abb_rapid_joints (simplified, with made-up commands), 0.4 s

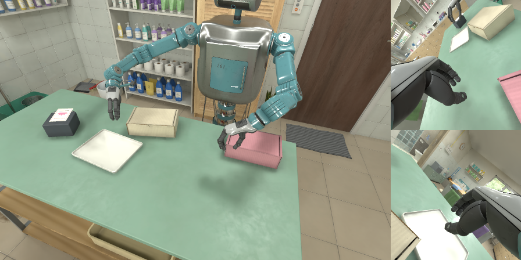R joints 48 61 -37 78 104 -34 -42, 630 -398 923, 41 21 -89, 79 41 46, 31, tips 15 24 124, 21 70 125, 4 70 125. L joints 70 16 -33 58 70 -80 -49, 637 123 923, 3 -8 -100, -34 94 -9, 29, tips 15 -25 124, 21 -69 125, 4 -68 125. Torso joints 268. Base. Camera 1232 168 1465, -74 -23 -63, -33 94 3
T_ROB_R: MoveAbsJ [48.4,61.2,-37.3,77.7,104.2,-33.8,-41.7], v10, fine, tool0;
T_ROB_R: g_MoveTo 31.0;
T_ROB_R: Set_thumb [15.2,23.9,124.3];
T_ROB_R: Set_index [20.9,69.6,125.3];
T_ROB_R: Set_middle [4.1,70.1,125.2];
T_ROB_L: MoveAbsJ [70.1,15.9,-33.0,57.5,70.3,-80.5,-49.3], v10, fine, tool0;
T_ROB_L: g_MoveTo 28.6;
T_ROB_L: Set_thumb [15.2,-25.0,124.2];
T_ROB_L: Set_index [21.0,-68.7,125.2];
T_ROB_L: Set_middle [4.2,-68.4,125.2];
Set_torso [268.1];
Set_base [0.0,0.0,0.0];

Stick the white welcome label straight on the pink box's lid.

T_ROB_R: MoveAbsJ [48.5,61.2,-37.4,77.8,104.0,-33.8,-41.5], v400, fine, tool0;
T_ROB_R: Set_thumb [15.3,24.0,124.3];
T_ROB_R: Set_index [21.4,69.5,125.3];
T_ROB_R: Set_middle [4.8,70.1,125.2];
T_ROB_L: MoveAbsJ [70.1,16.0,-33.0,57.4,70.3,-80.5,-49.5], v400, fine, tool0;
T_ROB_L: g_MoveTo 28.5;
T_ROB_L: Set_thumb [15.3,-24.8,124.3];
T_ROB_L: Set_index [20.9,-68.1,125.2];
T_ROB_L: Set_middle [4.2,-69.0,125.5];
Set_base [-23.2,-122.9,-0.2];
